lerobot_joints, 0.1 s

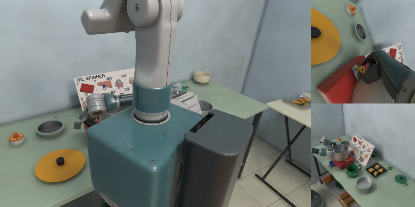R joints 63 53 -77 115 29 -84 51, 546 -215 904, 3 -38 -92, 100 8 0, 12, tips 15 27 124, 16 64 125, 7 45 63, -10 42 56, -22 41 51. Torso joints 698. Base. Camera -165 294 1488, 51 -73 -46, -80 -59 6
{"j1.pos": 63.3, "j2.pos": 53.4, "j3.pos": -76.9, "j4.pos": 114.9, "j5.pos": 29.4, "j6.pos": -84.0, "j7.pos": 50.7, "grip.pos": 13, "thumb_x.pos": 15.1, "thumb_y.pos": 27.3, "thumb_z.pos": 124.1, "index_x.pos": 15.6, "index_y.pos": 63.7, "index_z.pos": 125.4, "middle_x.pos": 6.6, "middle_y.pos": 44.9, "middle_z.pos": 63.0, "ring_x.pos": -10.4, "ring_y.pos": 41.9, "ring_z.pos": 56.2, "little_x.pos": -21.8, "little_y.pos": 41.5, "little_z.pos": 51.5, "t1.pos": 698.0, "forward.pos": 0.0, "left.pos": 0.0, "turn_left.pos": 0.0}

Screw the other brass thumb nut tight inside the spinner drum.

{"j1.pos": 62.6, "j2.pos": 53.2, "j3.pos": -77.1, "j4.pos": 114.4, "j5.pos": 28.7, "j6.pos": -83.4, "j7.pos": 51.0, "grip.pos": 0, "thumb_x.pos": 17.0, "thumb_y.pos": 41.6, "thumb_z.pos": 120.3, "index_x.pos": 17.6, "index_y.pos": 49.6, "index_z.pos": 121.2, "middle_x.pos": 6.5, "middle_y.pos": 44.4, "middle_z.pos": 63.7, "ring_x.pos": -10.1, "ring_y.pos": 41.7, "ring_z.pos": 56.4, "little_x.pos": -21.2, "little_y.pos": 41.1, "little_z.pos": 51.9, "t1.pos": 698.0, "forward.pos": 0.0, "left.pos": 0.1, "turn_left.pos": 0.0}
